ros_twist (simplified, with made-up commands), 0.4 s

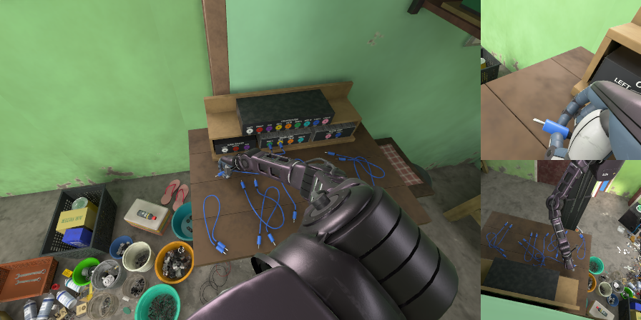R 502 -295 19, 6 37 -93, 98 -22 -3, 2, tips 15 28 90, 16 48 92, 5 37 53, -9 34 48, -18 34 44. Base. Head -41 54. Camera 107 -51 745, 45 -38 -81, -65 -76 0

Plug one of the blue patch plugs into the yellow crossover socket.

twist: {linear: {x: -0.055, y: -0.099, z: 0.090}, angular: {x: 0.12, y: 0.25, z: -0.93}}
gripper: {position: 0.000}
thumb: {thumb_x: 0.001, thumb_y: 0.011, thumb_z: -0.008}
index: {index_x: 0.001, index_y: -0.010, index_z: -0.008}
middle: {middle_x: 0.000, middle_y: 0.002, middle_z: -0.002}
ring: {ring_x: 0.001, ring_y: 0.002, ring_z: -0.002}
little: {little_x: -0.001, little_y: 0.003, little_z: -0.003}
cmd_vel: {linear: {x: 0.000, y: 0.000}, angular: {z: 0.000}}
head: {pan: 0.00, tilt: 0.00}
